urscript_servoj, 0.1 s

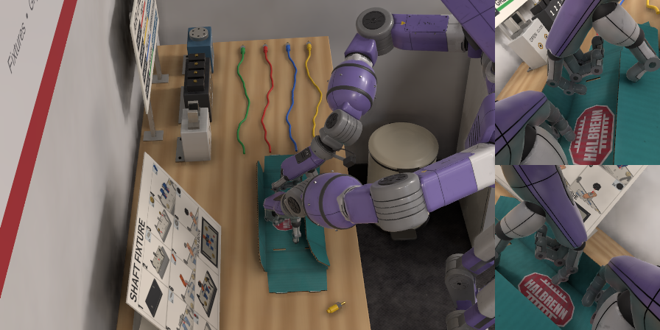R joints 108 16 -107 97 39 -59 83, 529 71 32, 8 3 -100, 94 33 9, 34, tips 17 13 108, 16 80 109, 6 44 74, -10 40 66. L joints -56 135 49 94 99 -19 -4, 546 163 16, 1 1 -100, -69 73 0, 50, tips 13 -2 124, 13 -91 125, 6 -44 73, -10 -40 65. Torso joints 457. Base. Camera 335 1499 1498, 15 -71 -68, -99 -16 -6
servoj([1.8827, 0.2776, -1.8718, 1.6959, 0.6736, -1.0369, 1.4491]) # right
rq_move(165) # right
set_thumb([0.017, 0.013, 0.108]) # right
set_index([0.016, 0.080, 0.109]) # right
set_middle([0.006, 0.044, 0.074]) # right
set_ring([-0.010, 0.040, 0.066]) # right
servoj([-0.9860, 2.3638, 0.8514, 1.6360, 1.7249, -0.3322, -0.0734]) # left
rq_move(121) # left
set_thumb([0.013, -0.002, 0.124]) # left
set_index([0.013, -0.091, 0.125]) # left
set_middle([0.006, -0.044, 0.073]) # left
set_ring([-0.010, -0.040, 0.065]) # left
set_torso([0.457])
set_base([0.000, 0.000, 0.0000])

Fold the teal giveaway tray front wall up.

servoj([1.8751, 0.2951, -1.8797, 1.6822, 0.6584, -1.0122, 1.4344]) # right
rq_move(175) # right
set_thumb([0.009, 0.016, 0.109]) # right
set_index([0.015, 0.079, 0.109]) # right
set_middle([0.006, 0.043, 0.074]) # right
servoj([-1.0321, 2.3604, 0.8562, 1.6194, 1.7352, -0.3072, -0.1102]) # left
rq_move(125) # left
set_thumb([0.015, -0.003, 0.125]) # left
set_index([0.015, -0.089, 0.126]) # left
set_middle([0.007, -0.044, 0.073]) # left
set_torso([0.456])
set_base([0.000, 0.000, -0.0001])
